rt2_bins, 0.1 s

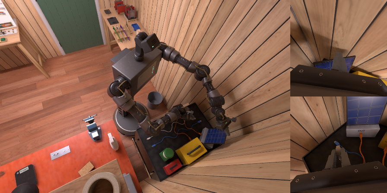R 621 119 99, 72 39 -57, 48 -88 0, 16. L 873 86 273, 82 -17 -54, -20 -98 0, 0. Base. Camera 470 -560 1280, -23 42 -88, 77 63 9

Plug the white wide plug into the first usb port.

0 130 112 126 128 129 114 255 128 128 128 128 128 128 255 128 128 128
